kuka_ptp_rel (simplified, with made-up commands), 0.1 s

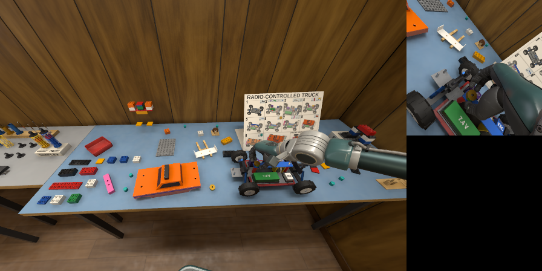R joints 118 57 -132 119 74 -32 33, 509 -134 934, 2 2 -100, 80 60 3, 29, tips 15 25 124, 24 69 125, 6 69 125, -10 40 66, -21 39 59. Torso joints 665. Base. Camera 134 13 1392, 72 16 -67, 21 -98 0

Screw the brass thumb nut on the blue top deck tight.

PTP_REL {A1 -3.31, A2 1.25, A3 3.87, A4 -1.88, A5 7.54, A6 -1.11, A7 -12.93}
GRIP(28.6)
